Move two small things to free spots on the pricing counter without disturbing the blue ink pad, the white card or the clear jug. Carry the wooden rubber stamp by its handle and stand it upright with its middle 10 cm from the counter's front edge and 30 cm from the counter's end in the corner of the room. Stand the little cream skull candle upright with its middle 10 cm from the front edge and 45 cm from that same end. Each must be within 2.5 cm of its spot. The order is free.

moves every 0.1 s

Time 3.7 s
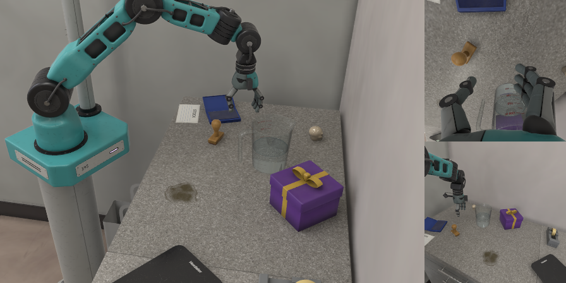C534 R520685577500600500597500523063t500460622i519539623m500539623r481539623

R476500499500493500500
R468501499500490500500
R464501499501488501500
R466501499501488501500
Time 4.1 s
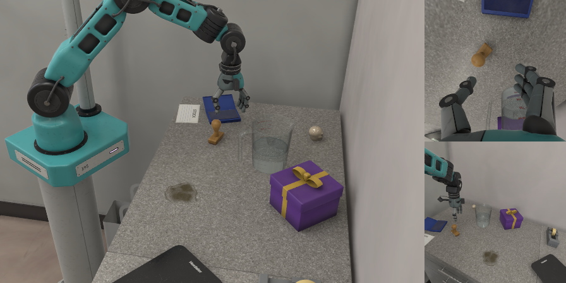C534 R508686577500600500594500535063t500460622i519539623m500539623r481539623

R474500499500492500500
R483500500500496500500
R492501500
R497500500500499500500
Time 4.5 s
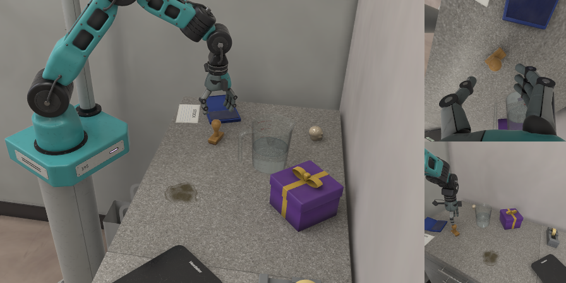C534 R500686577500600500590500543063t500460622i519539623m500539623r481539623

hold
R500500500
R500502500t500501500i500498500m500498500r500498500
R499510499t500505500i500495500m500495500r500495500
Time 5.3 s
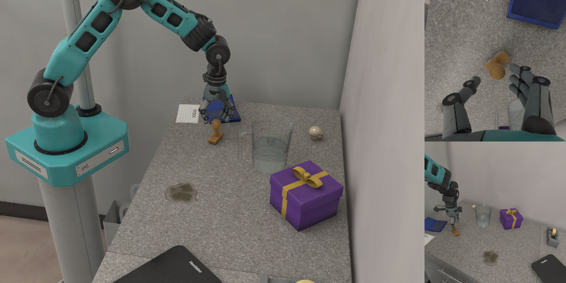C534 R499696577500600500590500543044t500469622i519528623m500528623r481528623

R499516500t500512500i500488500m500488500r500488500
R500508500t500513500i500488500m500488500r500488500
Rt500503499i500499500m500498500r500499500
Rt500507498i500496499m500496499r500496499
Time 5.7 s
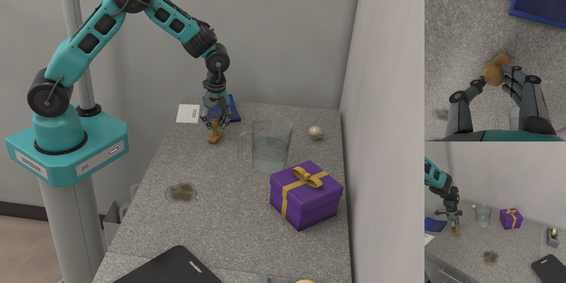C534 R499700577500600500590500543024t500479622i519517624m500518624r481516623

Rt500511496i500495498m500494498r500496498
Rt500514495i500492498m500492498r500493498
Ri500493498m500492498
Ri500491497m500490497r500496499
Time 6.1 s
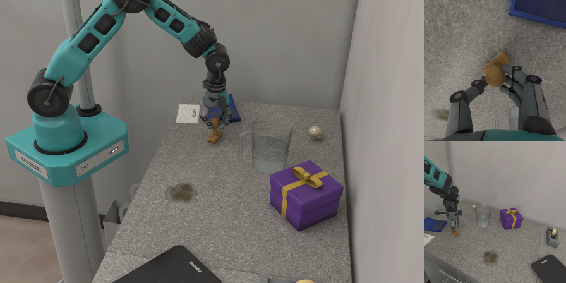C534 R499700577500600500590500543021t500483621i519518623m500518623r481512622

Ri500490497
hold
hold
R499494500
R497487500
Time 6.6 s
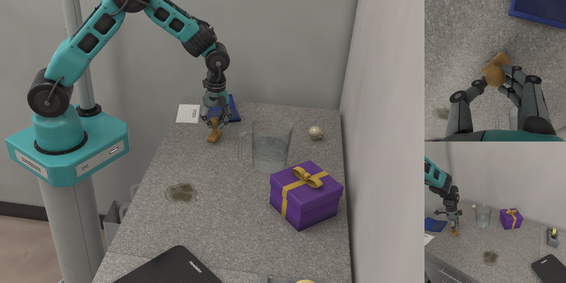C534 R499699577500600500590500543020t500483621i519517623m500518623r481510621

R489480498500496500500
R479478497500492500500
R467485495500489500500
R462497495500488501500
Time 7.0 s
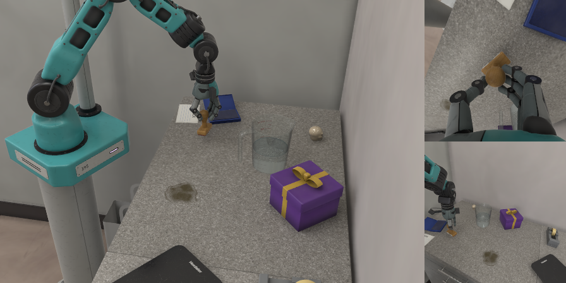C534 R488692575500600500585500553020t500483621i519517623m500518623r481510621

R467509495500490501500
R478516497500493500500
R489516498t500508498i500492498
R496513499t500506499i500493498m500492498r500501501
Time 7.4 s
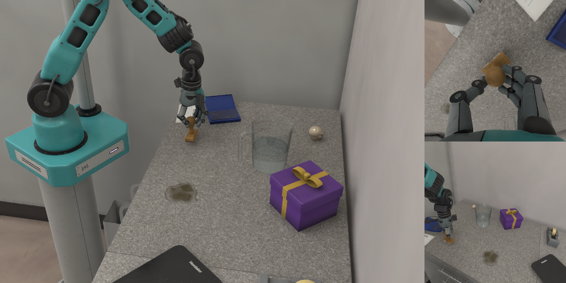C534 R480698574500600500580500560020t500482621i519517623m500518623r481510621

R499507500
Rt500507498
R500500500
hold
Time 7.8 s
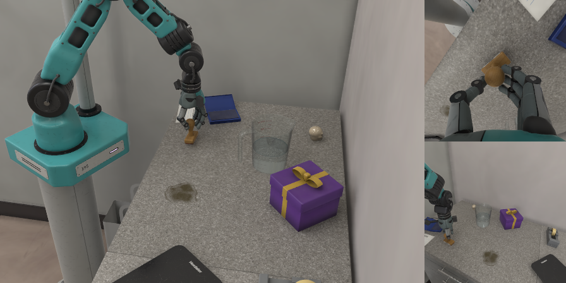C534 R480699574500600500580500560021t500481622i519517623m500517623r481511622

hold
R500502500
R500504500
R500505500
R500504500
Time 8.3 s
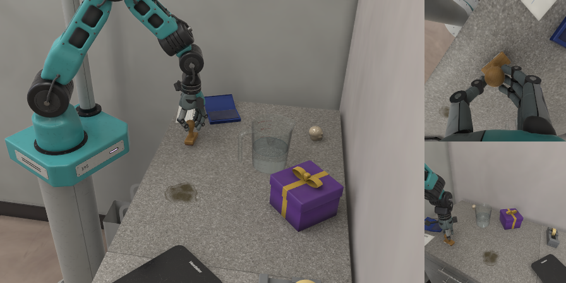C534 R480701574500600500580500560020t500481622i519517623m500517623r481511622

R500504500
R500500500
Rt500509498m500494498
Ri500494499m500493498r500499500
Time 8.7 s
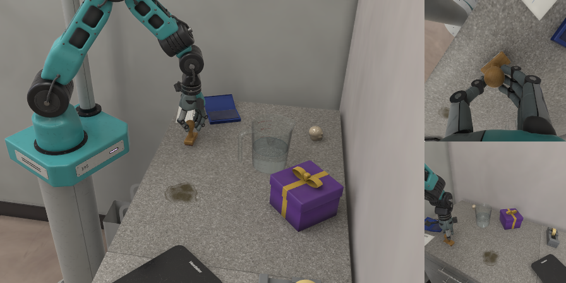C534 R480701574500600500580500560019t500482621i519516623m500516623r481511622

hold
Rt500509497
hold
Rt500507498i500494498m500494498
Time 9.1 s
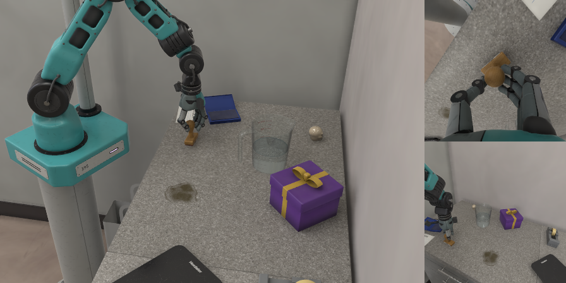C534 R480701574500600500580500560018t500483622i519516623m500516623r481510622

Rt500503499i500498499m500498499
R500501500t500499500i500501500m500501500
Rr500501500
R500501500t500499500r500502500
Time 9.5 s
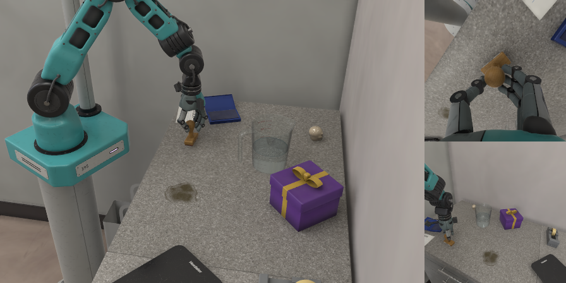C534 R480701574500600500580500560021t500481622i519518623m500517623r481511622

Rt500499500i500501500m500501500
Rt500497500i500503500m500503500r500504500
Rt500493500i500506500m500506500r500509501
Rt500490500i500509500m500509500r500513501
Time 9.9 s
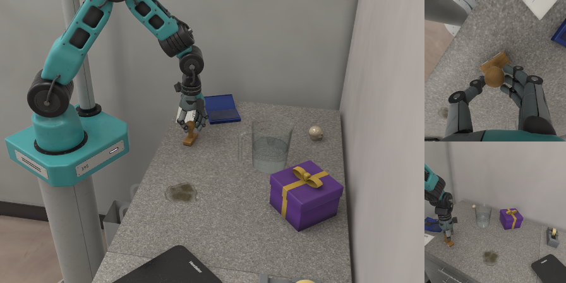C534 R480701574500600500580500560028t500477622i519521624m500521623r481516622

Rt500489500i500511500m500511500r500515501
Rt500488500i500512500m500512500r500515501
R500495500t500488500i500512500m500512500r500515501
R501488500t500487500i500512500m500512500r500514500
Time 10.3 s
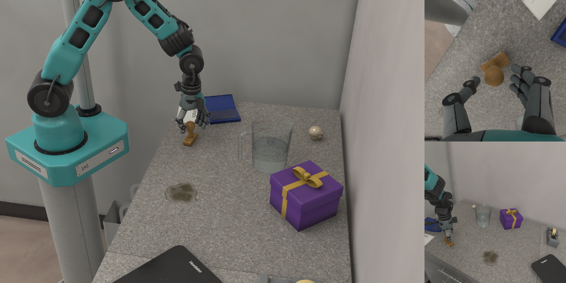C534 R480700574500600500580500560053t500465622i519534624m500534624r481533624

R509478500500499500500t500487500i500512500m500513500r500513500
R519471499499498499500i500509499r500510499
R530472500498494496500
R539478502497489493500
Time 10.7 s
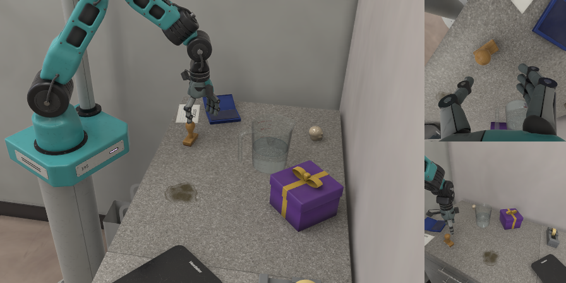C534 R490689574504600498576498565074t500455622i519544623m500544624r481544623

R544485506496486491500
R543491508496485491500i500501500
R543496510495485490500
R543499512495485490500
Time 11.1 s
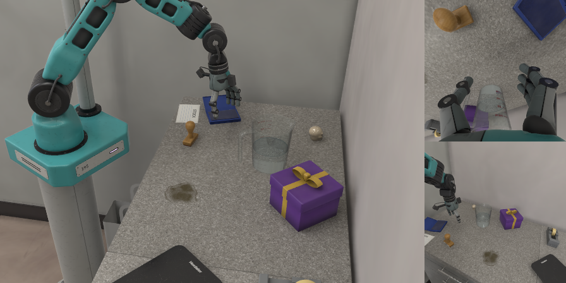C534 R508686577518598494560494580075t500455622i519545623m500545624r481545623

R543502513496485490500
R543504512496485490500
R544505511495484489500
R543506510495484489500
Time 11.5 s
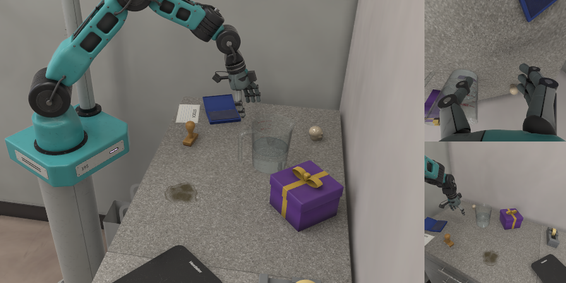C534 R527687582533594493539493592075t500454622i519545623m500545624r481545623

R543508507496485490500
R544509505496485490500
R544510501496485489500
R544510497496484489500
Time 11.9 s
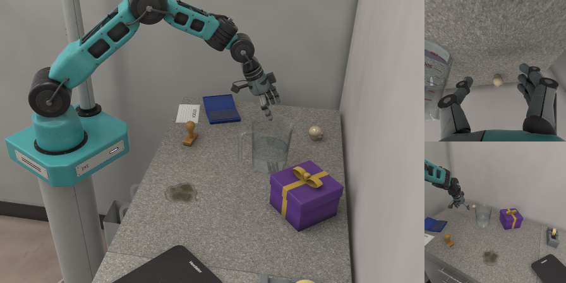C534 R545691583547588496517495598075t500454622i519545623m500545624r481545623

R542509493496485490500
R543510490496485490500
R540510488496487491500
R538510486497489492500
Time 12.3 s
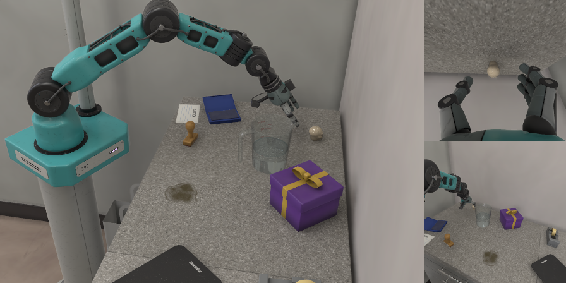C534 R563694579558581501497501600075t500454622i519545623m500545624r481545623

R530509488498492495500
R521508492499496497500
R511505497
hold
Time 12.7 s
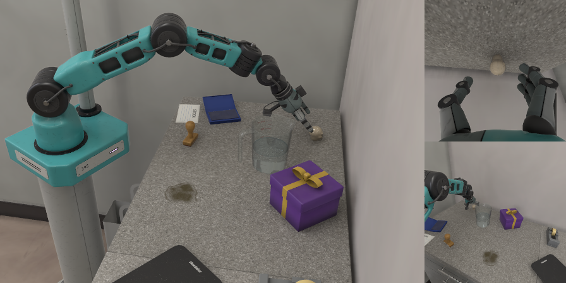C534 R571697576561579503491502600075t500454622i519545623m500545624r481545623

R500500500
hold
R500500500t500501499i500499500r500499500
R507504502t500504499i500495500m500497499r500495500
R516510504t500508499i500492500m500493499r500492500
R523518505t500510500i500489500m500490500r500489500
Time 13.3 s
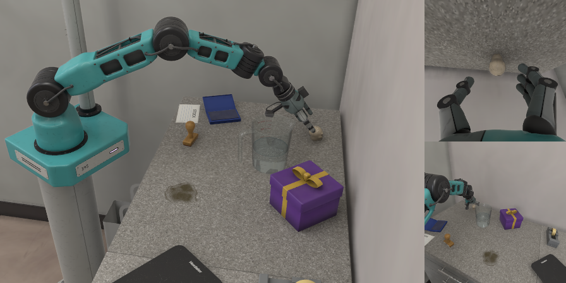C534 R574699577561579503492502600070t500457621i519541623m500542623r481541623

R525524504t500509500i500488500m500489500r500488500
R521524503t500507500i500488500m500488500r500488500
R514518502t500505500i500488500m500488500r500488500
R508509500t500505500i500488500m500488500r500488500
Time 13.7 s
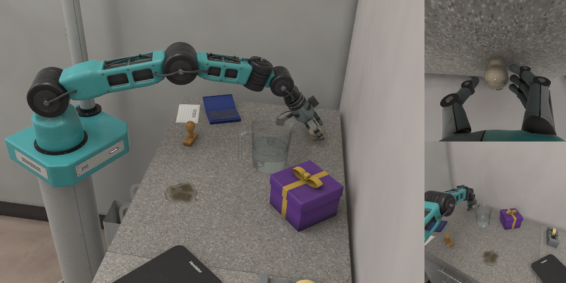C534 R582707578561579503492502600049t500465622i519528623m500529623r481528623

R503504500t500508500i500490500m500489500r500490500
Rt500510500i500495500m500495500r500495500
Rt500512500i500496500m500495500r500496500
Rt500502500i500498500m500498500r500498500
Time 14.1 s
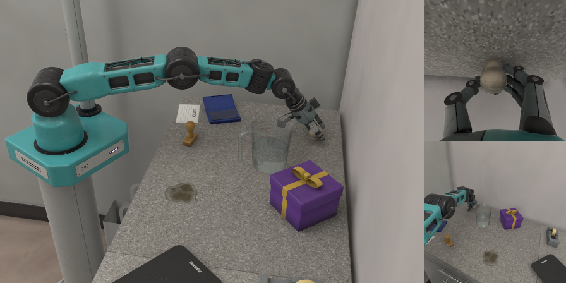C534 R583708578561579503492502600032t500474622i519520623m500521623r481520623

Rt500505498i500495499m500495499r500495499
Rt500509497i500492498m500492498r500493498
Rt500512496m500492498r500493498
Rt500513497i500492498m500491498r500494499
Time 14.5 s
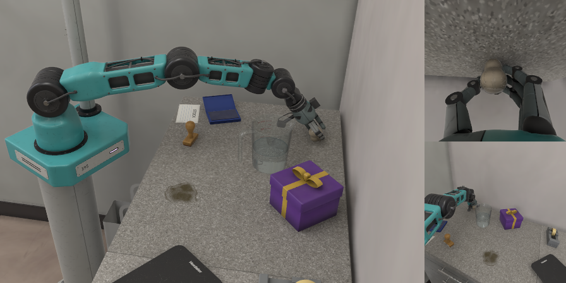C534 R583708578561579503492502600029t500476621i519518623m500519623r481514622

hold
Ri500492498m500490498
R498495500i500491498m500490497
R496489501r500499500
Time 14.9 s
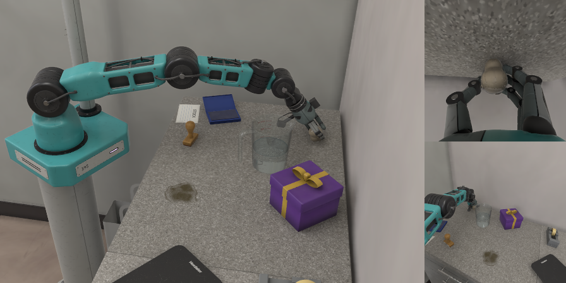C534 R583708578561579503492502600028t500477621i519518623m500519624r481510621

R486483503500502500500
R473481505500505500500
R460479505500508500500t500510497
R451482503500513501500i500492497r500501500
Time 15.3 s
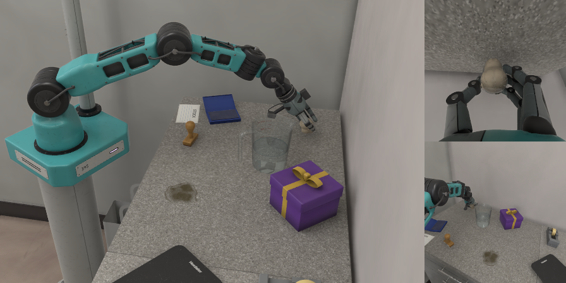C534 R573700579562579500498502600028t500476621i519518623m500519623r481510621

R445484502500517501500t500509497
R444488499499519501500i500492498m500491498
R444489495499519501500t500510497
R444490492500519500500t500512497i500492498r500499500
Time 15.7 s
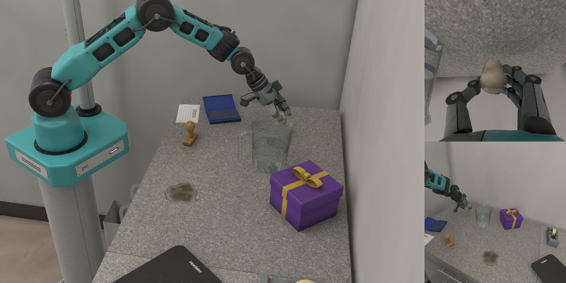C534 R550694579560579484523502597028t500476621i519517623m500519623r481510621

R445492488500519500500
R445494486499519501500t500513497i500491497m500490497r500498500
R447495482499519501500t500512497
R448496479500519501500t500511497
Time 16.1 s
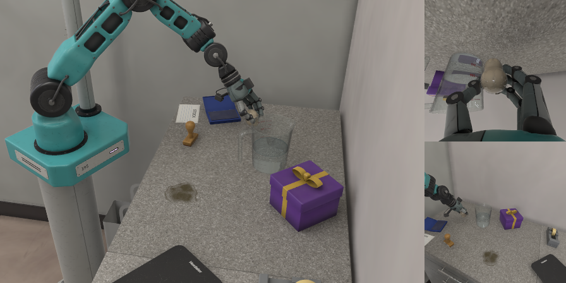C534 R527692573554578469548502588028t500476621i519517623m500519624r481509621

R448498476500519501500t500510497r500501500
R450500474500519501500i500492497m500491497
R452502471500519500500t500509498i500492498
R453504469499519500500i500493498
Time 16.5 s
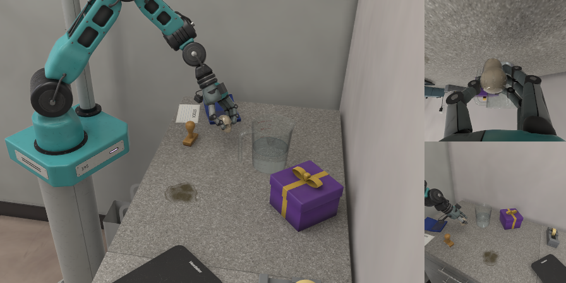C534 R505691562543579456570501572028t500476621i519517623m500519623r481510621

R455507468499519501500
R456509467500519501500i500492498
R457512465500518501500
R458516466500517500500
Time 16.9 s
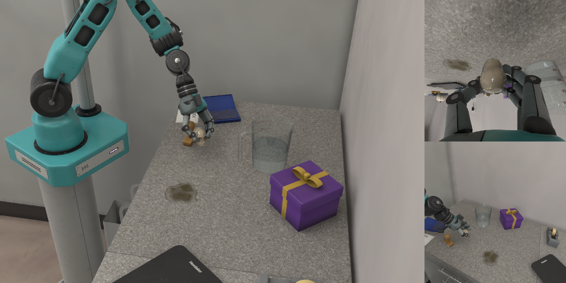C534 R486695548530579446586502551028t500475622i519517623m500519623r481510621

R463520470500514500500
R471522476500508500500
R481521485500504501500
R490518493
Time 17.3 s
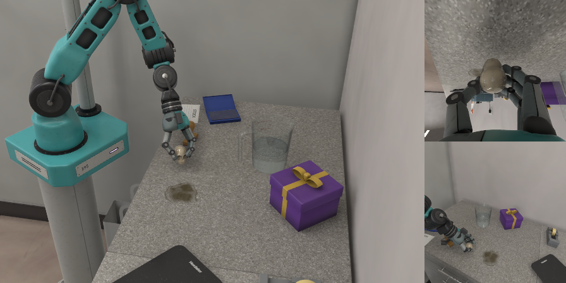C534 R473704538522579443592502538028t500475622i519517623m500519623r481510621

R497512498
R499505500
hold
hold
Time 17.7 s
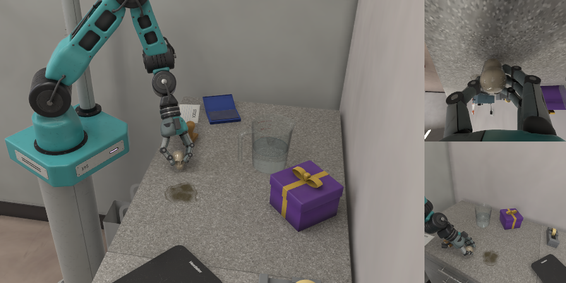C534 R472707538522579443592502538028t500475622i519517623m500519623r481510621

R500501500
R501503500
R500504500
R500505500
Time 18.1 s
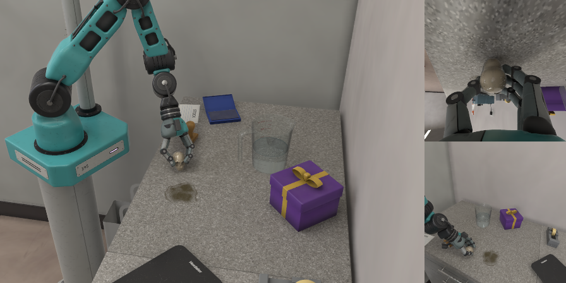C534 R473708538522579443592502538028t500475622i519517623m500519623r481510621

R500505500
R500505500
R500504500
R500499500
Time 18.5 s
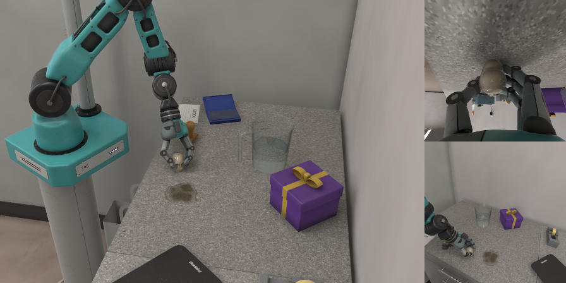C534 R473709538522579443592502538028t500475622i519517623m500518623r481510621

hold
hold
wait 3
R500501501t500506499i500496499m500496499
R500502501t500501500i500499500m500499500
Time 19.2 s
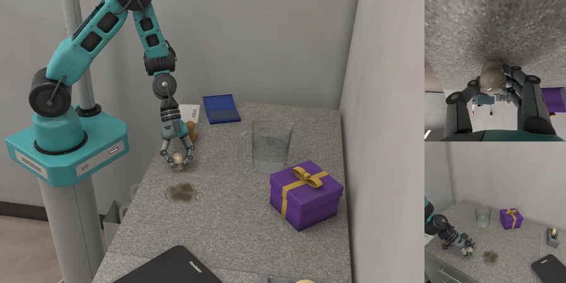C534 R473709538522579443592502538028t500475622i519517624m500518623r481510621

Rt500499500i500501500m500501500
Rr500501500
Rt500499500i500501500m500501500r500502500
Ri500502500m500501500r500503500
Rt500496500i500505500m500505500r500505501
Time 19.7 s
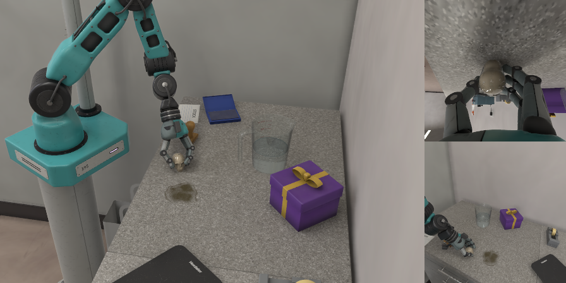C534 R473710538522579443592502538032t500473622i519518624m500520623r481511621

R500498500t500491499i500511499m500509500r500513501
R499494503t500489500i500514500m500512500r500519502
R497487508t500488500i500514500m500513500r500520501
R495477514t500488500i500514500m500513500r500519501
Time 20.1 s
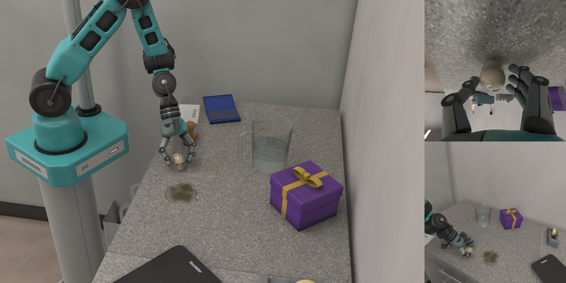C534 R472707539522579443592502538051t500464622i519531624m500530623r481527623

R494468517t500488500i500513500m500513500r500516500
R494462516t500487500i500513500m500513500r500514500
R495462512t500491500
R497470507t500495500
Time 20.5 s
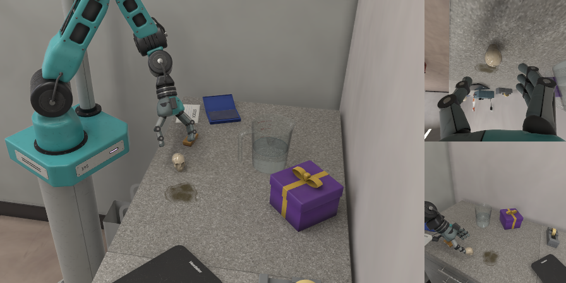C534 R470692546522579443592502538078t500451622i519545624m500545624r481544624

R499481503t500499499i500502499
R500491501t500502500
hold
R500500500t500501500
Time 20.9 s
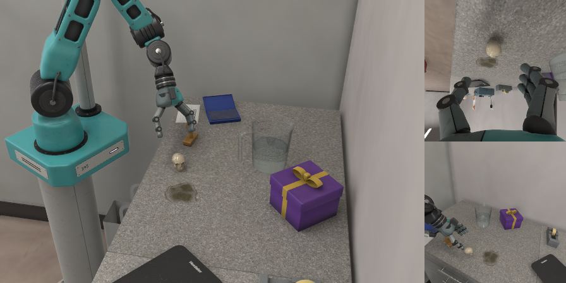C534 R469687547522579443592502538080t500452622i519547623m500547623r481546623

hold
hold
hold
hold
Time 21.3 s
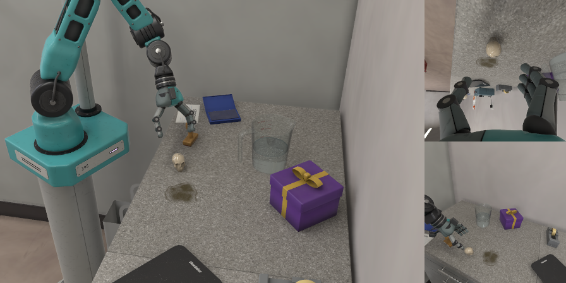C534 R469687547522579443592502538080t500452622i519547623m500547623r481546623

hold
hold
hold
hold
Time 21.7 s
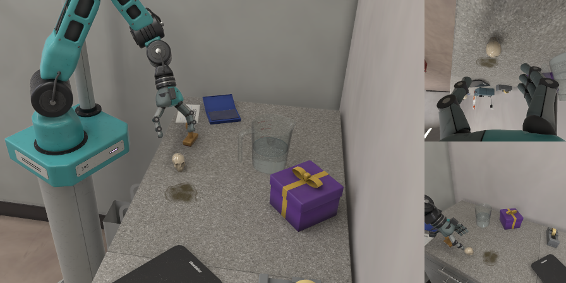C534 R469687547522579443592502538080t500452622i519547623m500547623r481546623

done
